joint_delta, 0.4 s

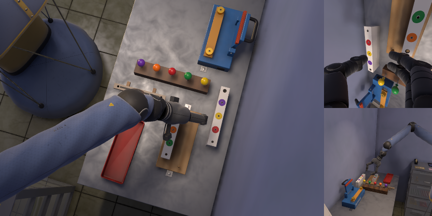R joints 116 18 -125 108 -37 -8 -23, 826 96 921, 41 34 -85, -82 -27 -50, 50, tips 0 -37 177, 15 36 178, -15 35 178. Torso joints 609. Base. Camera 871 -127 2225, -11 14 -98, 81 59 -1

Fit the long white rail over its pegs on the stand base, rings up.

R533352491444356485602501i500500500m500500500 B500500500
